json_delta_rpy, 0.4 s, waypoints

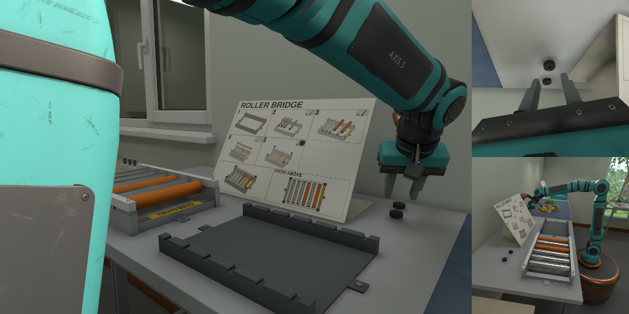R 729 -282 64, 51 8 -86, -14 99 1, 38. Camera 14 -207 248, 91 39 -16, 39 -92 -1

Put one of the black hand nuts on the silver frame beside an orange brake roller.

{"arm": {"position": {"x": 17.1, "y": 3.7, "z": -48.5}, "rotation": {"roll": 0.0, "pitch": -0.6, "yaw": -0.4}}}
